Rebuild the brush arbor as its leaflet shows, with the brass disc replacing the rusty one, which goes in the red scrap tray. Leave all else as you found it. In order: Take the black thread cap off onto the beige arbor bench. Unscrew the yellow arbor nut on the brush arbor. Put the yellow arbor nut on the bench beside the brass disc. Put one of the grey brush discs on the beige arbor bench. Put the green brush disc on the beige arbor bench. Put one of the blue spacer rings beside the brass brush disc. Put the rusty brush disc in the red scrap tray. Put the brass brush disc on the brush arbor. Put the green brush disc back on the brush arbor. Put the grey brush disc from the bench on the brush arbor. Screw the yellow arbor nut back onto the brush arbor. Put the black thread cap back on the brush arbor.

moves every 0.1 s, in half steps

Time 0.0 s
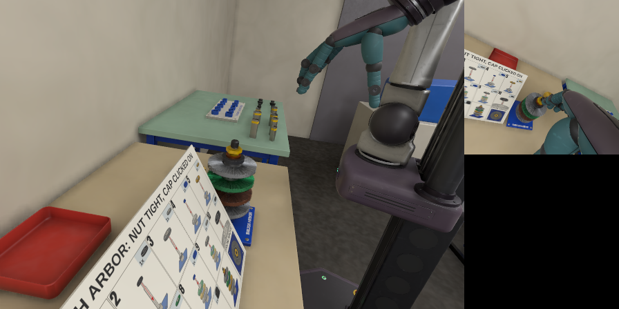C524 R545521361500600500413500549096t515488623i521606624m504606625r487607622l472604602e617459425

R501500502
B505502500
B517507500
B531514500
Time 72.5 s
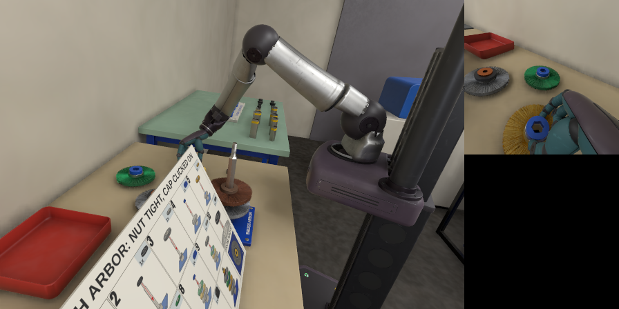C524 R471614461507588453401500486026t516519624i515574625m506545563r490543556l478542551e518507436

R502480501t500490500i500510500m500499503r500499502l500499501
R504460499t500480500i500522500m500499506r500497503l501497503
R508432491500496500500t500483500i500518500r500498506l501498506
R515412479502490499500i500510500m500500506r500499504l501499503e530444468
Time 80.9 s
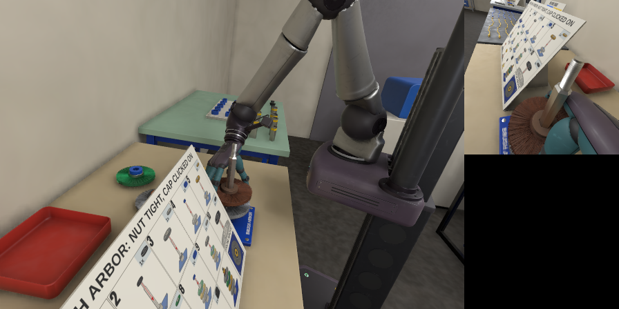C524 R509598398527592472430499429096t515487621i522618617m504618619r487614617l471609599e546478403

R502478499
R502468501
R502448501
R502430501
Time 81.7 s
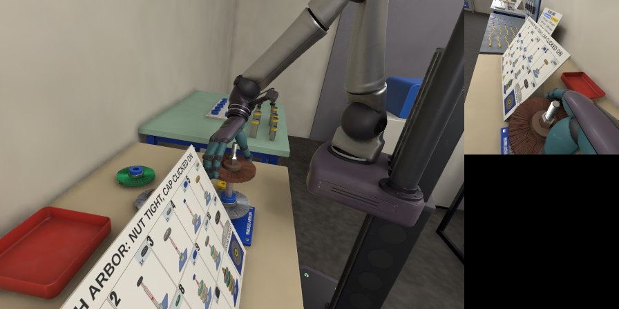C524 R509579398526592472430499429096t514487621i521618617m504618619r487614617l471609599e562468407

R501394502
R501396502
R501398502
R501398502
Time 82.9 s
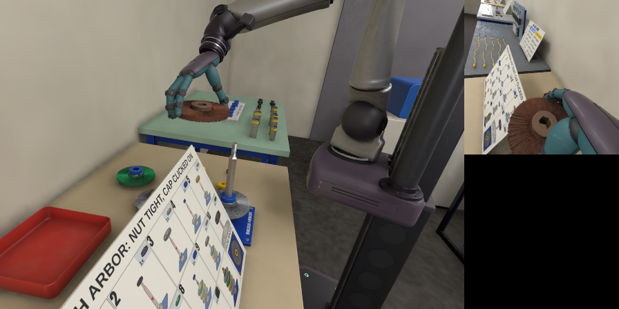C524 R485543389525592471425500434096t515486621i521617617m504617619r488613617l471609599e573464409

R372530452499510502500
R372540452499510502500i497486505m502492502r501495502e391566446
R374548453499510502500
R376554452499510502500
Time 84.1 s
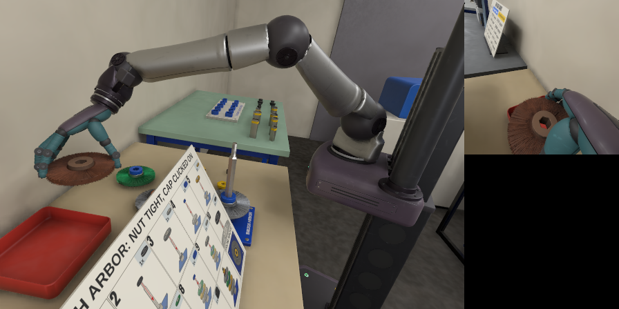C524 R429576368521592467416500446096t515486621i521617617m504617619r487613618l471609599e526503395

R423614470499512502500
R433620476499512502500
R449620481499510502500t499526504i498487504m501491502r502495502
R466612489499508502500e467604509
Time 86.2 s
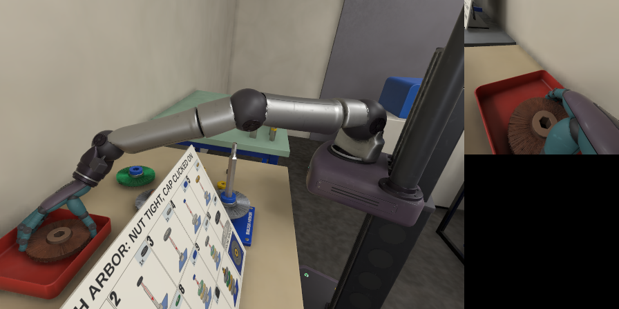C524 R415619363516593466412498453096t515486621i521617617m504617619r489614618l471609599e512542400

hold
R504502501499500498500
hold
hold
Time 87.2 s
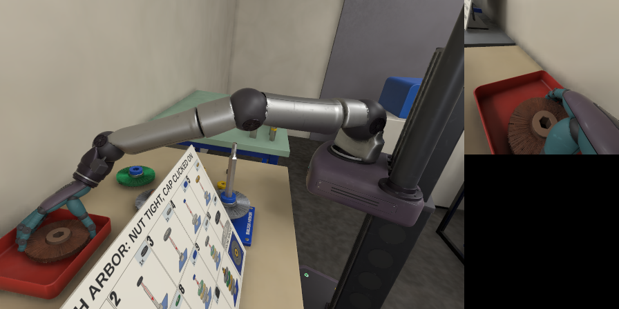C524 R415619363515593465412497454096t515486621i521617617m504617619r488614618l471609599e512541400

hold
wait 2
R506500500501500498500t499518504i499491504m501494502r500496501
R506500500501498496500t500505501i500497501m500498500r500499500
Rt500499499i500501499m500501499r500501499l500501499
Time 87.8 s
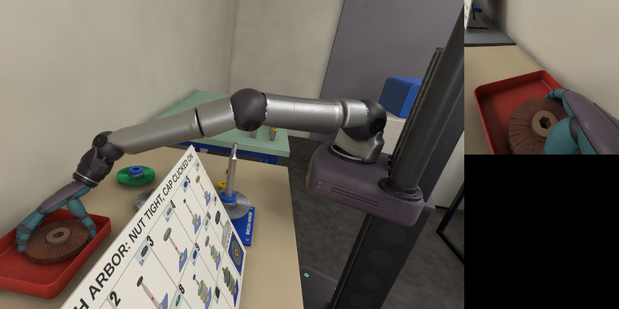C524 R415619363516593465412497453096t514485621i521618617m504618619r488615617l471609599e512541400

R506496500501500496500t497497498i500503497m500503497r500503498l500503497
R506480500t501494497i500506496m500505496r500506496l500505496
R504458501t502489494i500506495m500506495r500507495l500510491
R505428503t501490495i500502499m500502499
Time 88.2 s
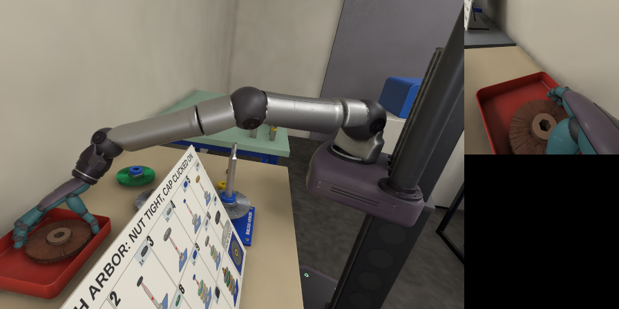C524 R415616363517592466411499453096t515476616i521623612m504623614r488621613l472614595e513540400

R507408509t499494497i500498502
R520404527500502500500t500498499m500498502
R534412553502504501500i500498501l499503497
R553428583502506501500e534384494
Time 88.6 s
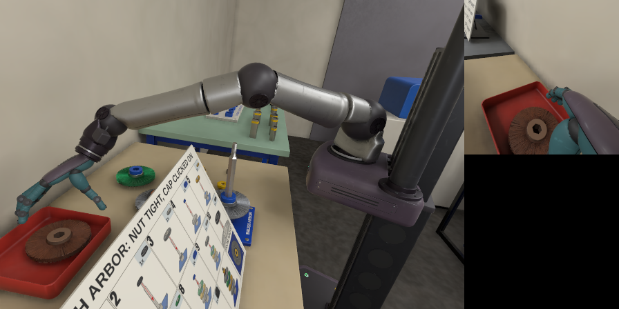C524 R418602368516593466411499455096t515473614i521621614m504622616r488623611l472616593e515527398

R565442604504508501500e538386502
R576456618504508501500e539394512
R580466625504508501500e535406521
R581476629504508501500e532418530
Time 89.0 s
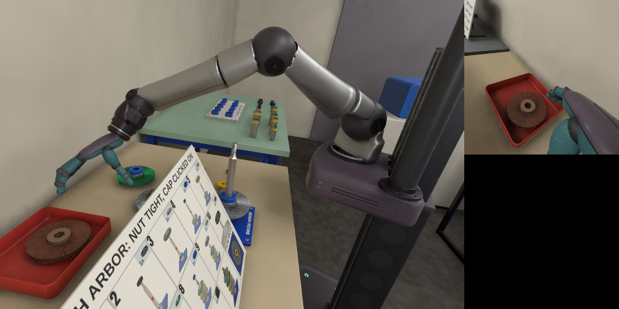C524 R429595386513593467409499459096t515473614i521621614m504622616r488623611l472616593e521509399

R581484631504508501500e529430535
R581488631504508501500e526440538
R582492633504508501500e522448541
R581496631504508501500e518456543
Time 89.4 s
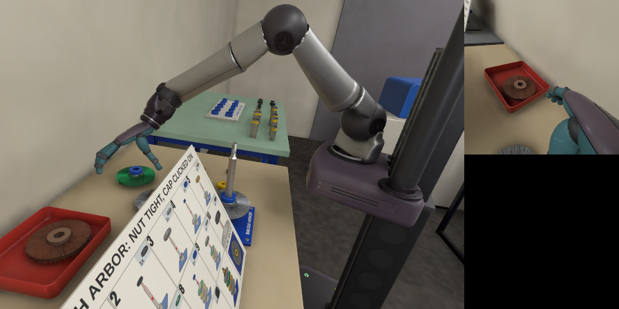C524 R441593407511594468407498463096t515473614i521621614m504622616r488623611l472616593e526498405

R581500631504508499500e515462546
R579504629504508499500e512470549
R579506629504508501500e508476550
R579512629504508501500e504482551
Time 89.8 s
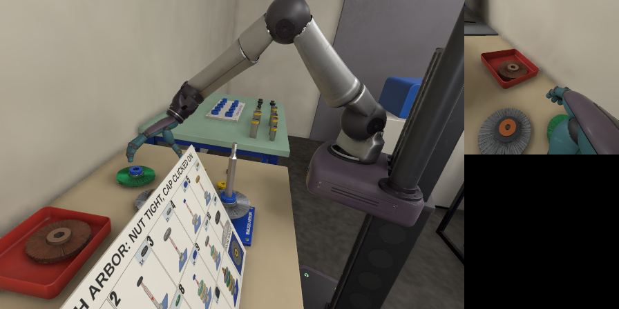C524 R453594427509595470405499468096t515473614i521621614m504622616r488623611l472616593e529492413

R581516629504508501500e501488554
R580524627504508501500e496498557
R578530625504508501500e490506559
R571540615502508501500e484516559
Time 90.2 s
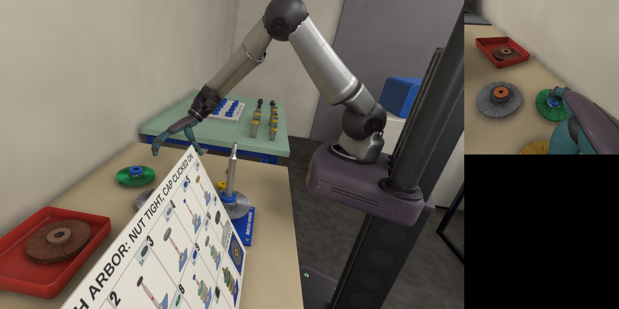C524 R466598447507596472404499472096t515473614i521621614m504622616r488623611l472616593e529491422

R562548599502506501500
R547550570502504501500
R532546545502504499500
R517532522
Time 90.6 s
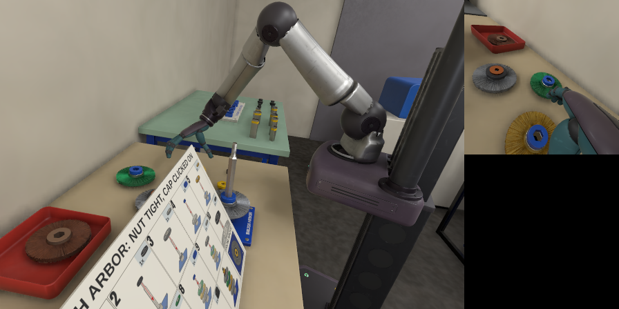C524 R473606458506596473403499475096t515473614i521621614m504622616r488623611l472616593e526494430

hold
hold
hold
hold
R502514501t500497498i500503498m500503498r500502498l499504496
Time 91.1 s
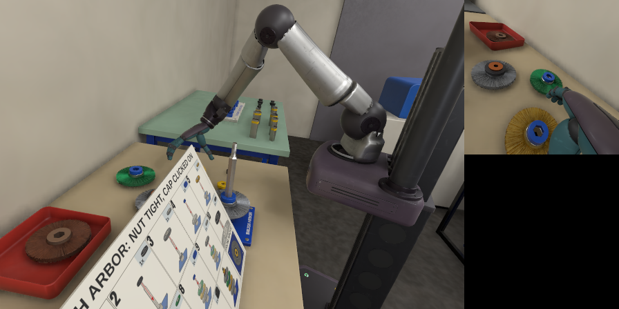C524 R473608459506596473403499475096t515473614i521621614m504622616r488623611l472616593e525495431

R505530503
R505552503l499504496
R504562501e472544512
R502558501
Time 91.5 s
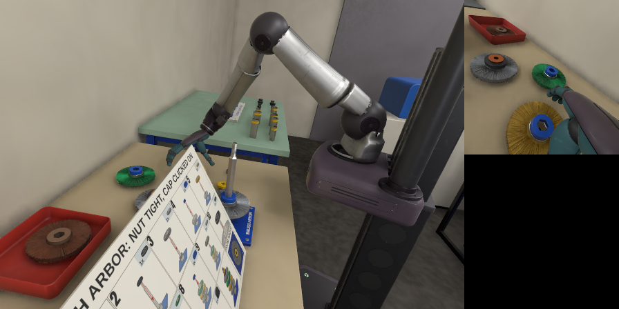C524 R473616459507596473403499475096t515470612i521624612m504625614r488625609l471619590e522499433

R502548501
R502530501
hold
hold
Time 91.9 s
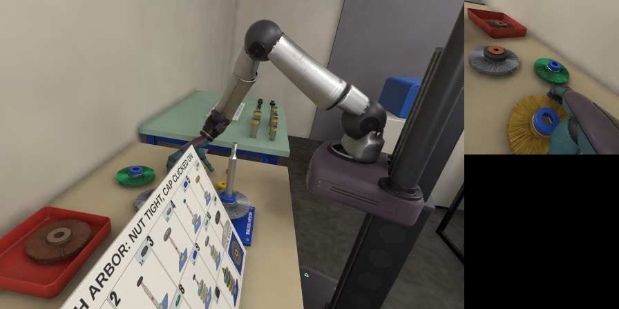C524 R473621459506596473403499475096t515470612i521624612m504625614r488625609l471619590e520504434

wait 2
Rt500505503i500496503m500494504r500496504l501495505
hold
Ri500496504m500494504r500496504l500495505
Ri500496503m500495503r500494504l500495504
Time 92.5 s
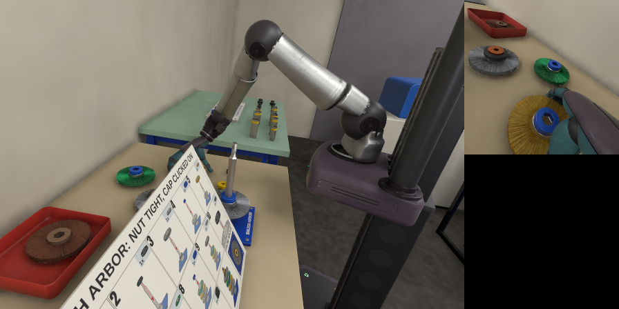C524 R473621459506596473403499475096t516474615i521621615m504620617r488621613l472615595e520504434

Ri500501500m501500500r500494504l500495504
Rt500501501i500501499m500500499r499494504l500495504
Rt500503502m500501499r499494503l500496503
Rt500504503r500494503l500495503
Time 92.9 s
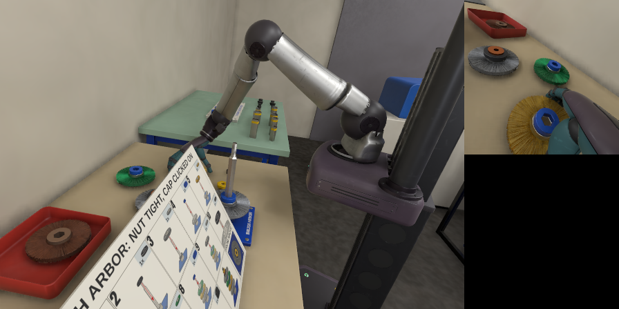C524 R473621459506596473403499475096t515476616i521621615m504619617r488615617l472609599e520504434

Rt500505502r500493503l500493504
Rt500504502r500494503l500495503
Rt500503502r500499500l500499501
hold
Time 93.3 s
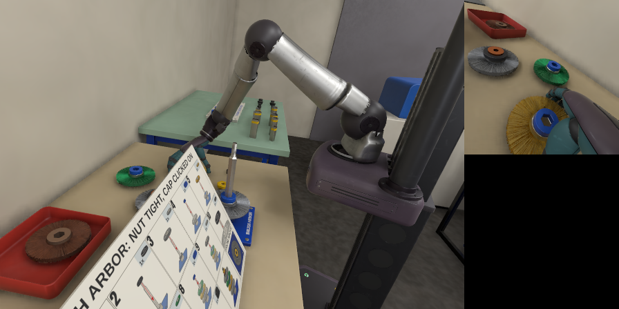C524 R473620459506596473403499475096t515481619i521621615m504619617r488614618l472603603e520504434

Rt500502501l500499501
Rt500506503
Rl501500500
Rt500503502i500498501r499500500l500503498
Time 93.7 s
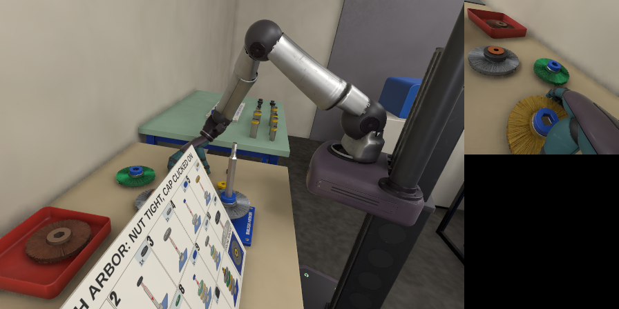C524 R473621460506596473403499475096t515483621i521621615m504620617r488615617l472603603e520504434

R502500499500500500500t500510502i500494503m500497501r500499500l500508494
Rt500520504i500490505m500494502r500497501
Rt500528504i499487505m500492502r500495502
Ri499487505m500492502
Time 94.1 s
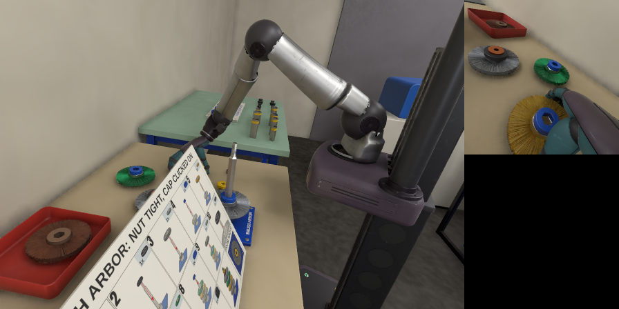C524 R473621460506596473403499475096t515488621i521619616m504619618r488615617l472608600e520504434

Ri499487505m500491502r500494502
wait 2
R502494501
R502486501
R502478501
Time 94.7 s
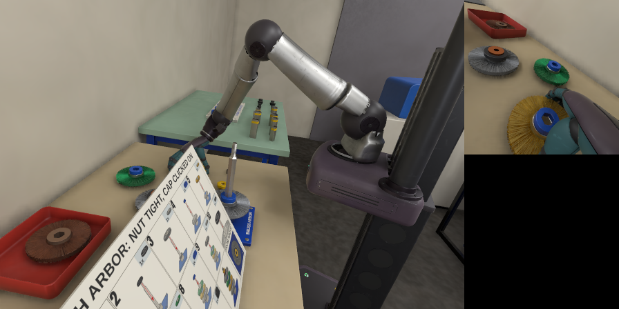C524 R473620459506596473403499475096t515487621i521618616m503618618r487614617l472609599e520504434

R502466499
R502448499500498500500
R501424498500496500500e526456480
R507398490500492500500e539440470
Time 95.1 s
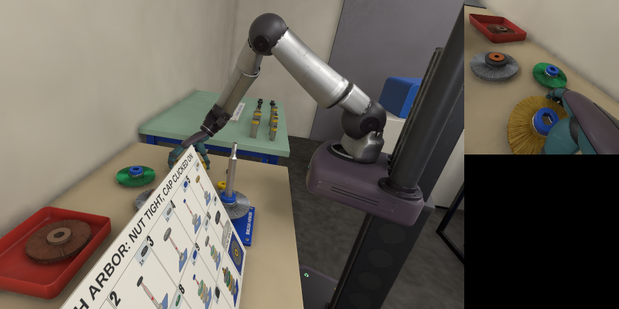C524 R473614459506596473403499474096t515487621i521618616m503618618r487614617l472609599e522499432

R515378479500490500500e553426462
R524370462500488500500e567416458
R531368449500486500500e578412455
R538372437500486500500e586414452
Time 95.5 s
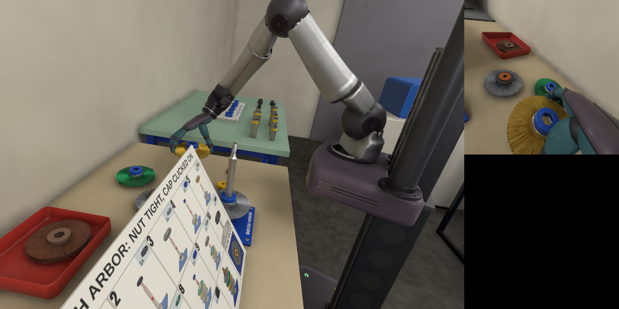C524 R476595454508596474405499469096t515487621i521618616m503618618r487614617l472609599e532486426

R544378427500486500500t499524504i499489504m501492502r502495502e594418452
R548384420500484500500e604422456
R552390414500484500500e614426461
R555396409498484501500e620432470
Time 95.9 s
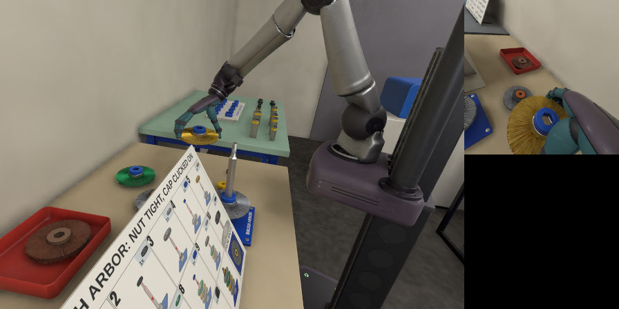C524 R483576442510596475408499461096t515487621i521618616m503618618r488614618l472609599e548473418

R558400406498486501500
R559406402498486501500
R562412399500486500500
R565420394499484498500
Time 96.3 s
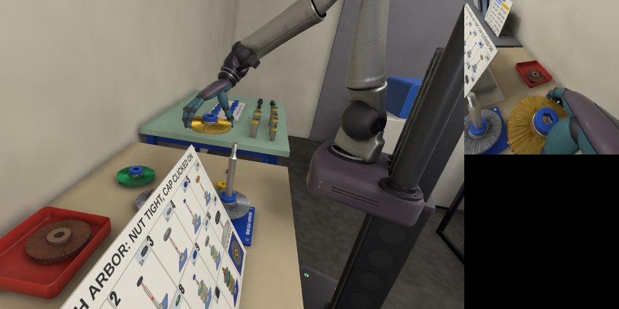C524 R492562427511596475411499454096t515487621i521618616m503618618r488614618l472609599e570463416

R567428391499484498500
R567440391500484500500
R565454392498486501500
R560478404498488501500
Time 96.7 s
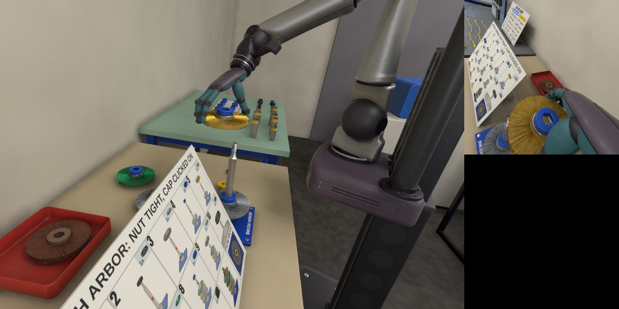C524 R502552409514596477415499447096t515488621i521618616m503618618r488614618l472609599e590459422

R550502421498490501500
R534522446500492500500
R520532469500494500500
R509526487
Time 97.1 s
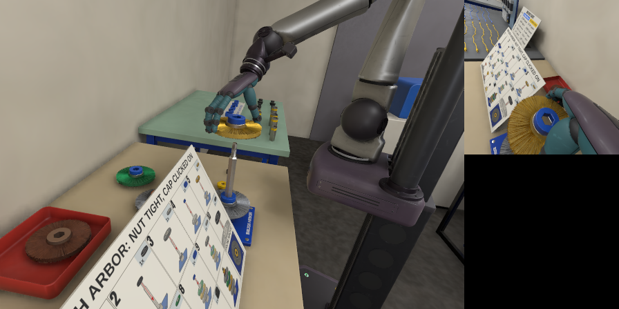C524 R508554399515596477418499443096t515487621i521618616m504618618r488614618l472609599e595459426

hold
hold
hold
hold
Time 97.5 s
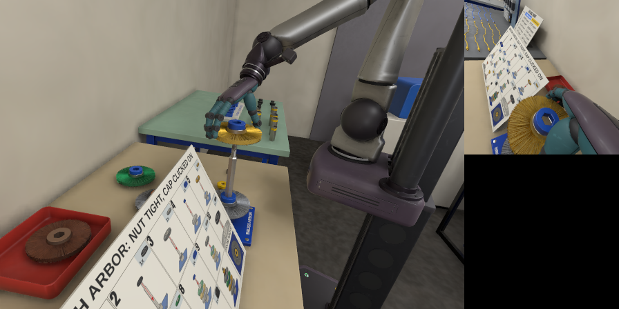C524 R508556398516596477418499442096t515487621i521618616m504618618r488614618l472610599e594459425

R505510503498500501500
R507522502496502501500
R507542504
R503552503
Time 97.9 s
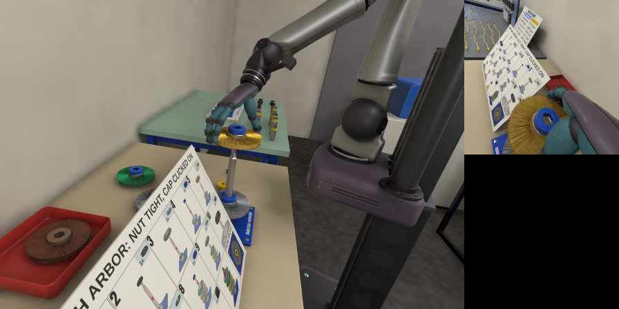C524 R509561398515596475418498443096t515487621i521618616m504618618r488614618l472610599e592459423

R503556503
R502550501i499490504r501494502l500501499
R502542501501500502500e462508469
R503536503
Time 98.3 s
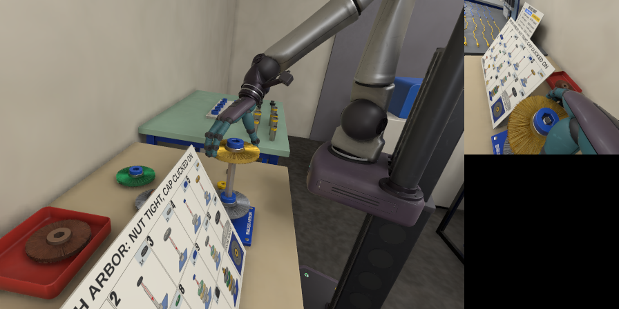C524 R509569398515596475418498443096t515487621i521618616m504618618r488614618l473608599e585460418

R502542501498500501500
R502552501495500497500
R502568501492500494500
R503578503490500493500
